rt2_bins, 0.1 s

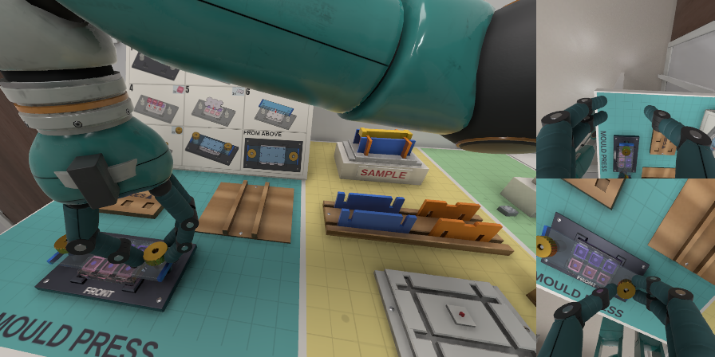R 359 80 48, 0 0 -100, 21 -98 0, 19, tips 0 -19 146, 12 16 146, -12 17 146. L 451 367 139, 0 0 -100, 94 -35 0, 50, tips 0 34 146, 12 -33 146, -12 -32 146. Base. Head -12 34. Camera 195 -18 242, 81 -17 -57, -20 -98 0

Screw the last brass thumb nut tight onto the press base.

0 128 128 128 128 128 172 209 128 127 128 128 129 128 128 129 128 128 128 128 128 128 128 154 128 128 128 128 128 128 128 128 128 128 128 128 128 128
